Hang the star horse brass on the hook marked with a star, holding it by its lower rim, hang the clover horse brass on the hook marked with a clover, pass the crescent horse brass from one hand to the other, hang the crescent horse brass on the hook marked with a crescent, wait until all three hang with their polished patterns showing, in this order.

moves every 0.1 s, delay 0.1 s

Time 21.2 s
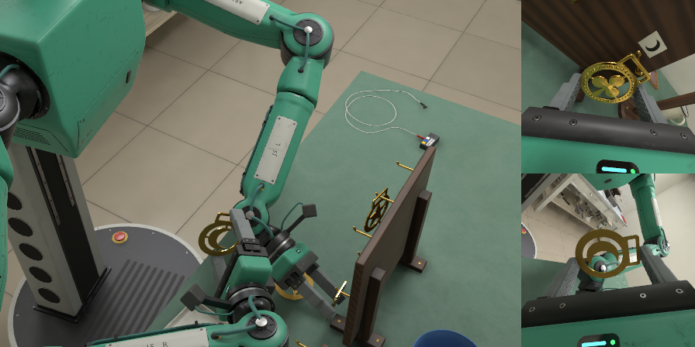C545 R483699417472513595533408522087e404689351 L528746412569540439470440426074e518684524

L491493505506500511500
L492492506504500506500
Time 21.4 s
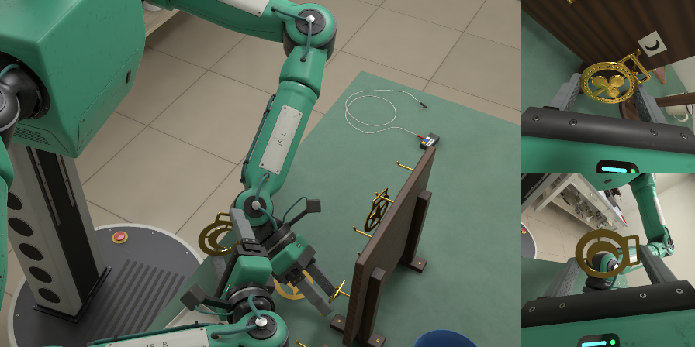C545 R483699417472513595533408522087e404689351 L526745413564550442475442422074e519680525

L493489506502500503500
L493488506
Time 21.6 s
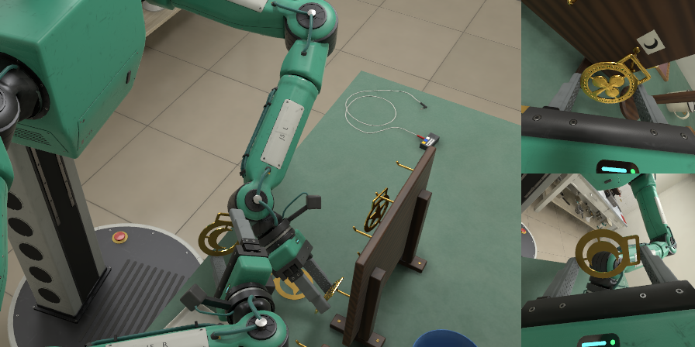C545 R483699417472513595533408522087e404690351 L525744414562554444478443421074e520677526

L493488506500500501500
L493483509
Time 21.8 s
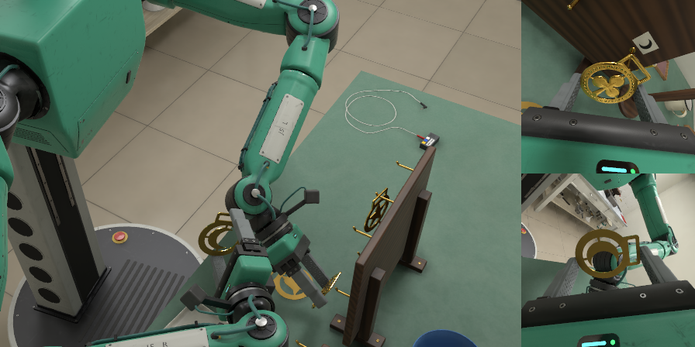C545 R483699417472513595533408522087e404690351 L523741415562555444478443421074e520675526

L494474512
L496461517e507472515
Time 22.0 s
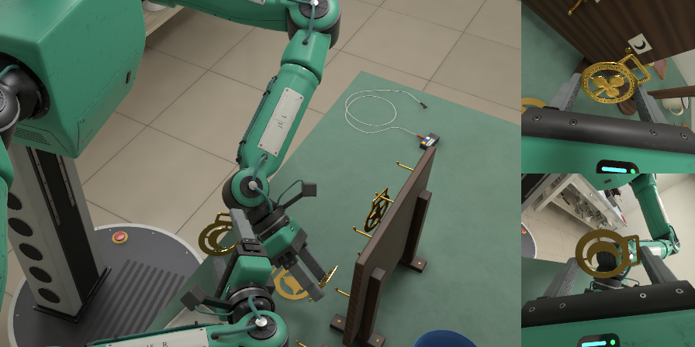C545 R483699417472513595533408522087e404690351 L522738417561555444478443421074e521673528

L499451520
L505446518
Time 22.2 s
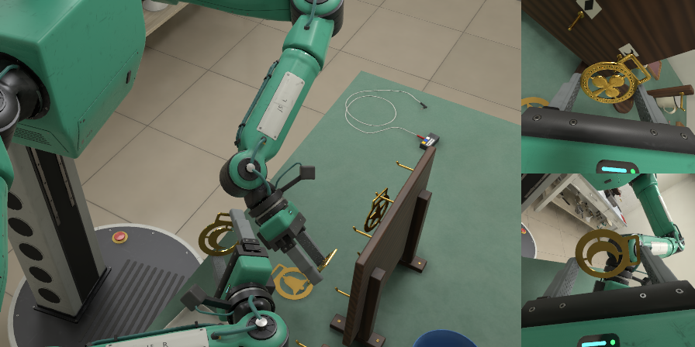C545 R483699417472513595533408522087e404690351 L522729420561555444478443421074e523668531

L509449515
R499499501 L510460510
